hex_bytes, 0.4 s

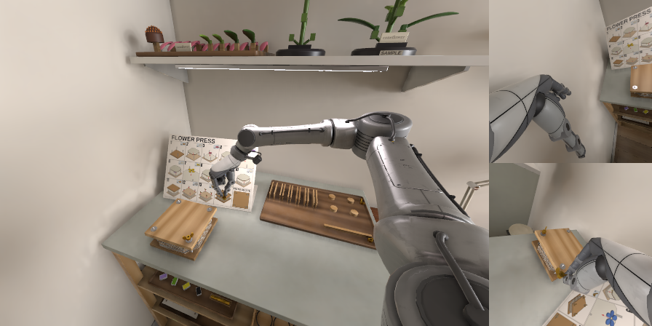R -77 420 497, 0 100 -3, -97 -1 -24, 0, tips 18 45 133, 18 57 135, 7 49 68, -11 47 60. L -471 179 175, 0 100 0, 45 0 -89, 104, tips 9 10 133, 25 -112 135, 6 -113 135, -11 -113 131. Base. Head -27 30. Camera 559, 0 51 86, 100 0 0

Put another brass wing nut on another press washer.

790A598727AA7D1858FFF8008008008008008008008008008008008007FB801801800800800000800800800800800800800800800800800800800800800800800
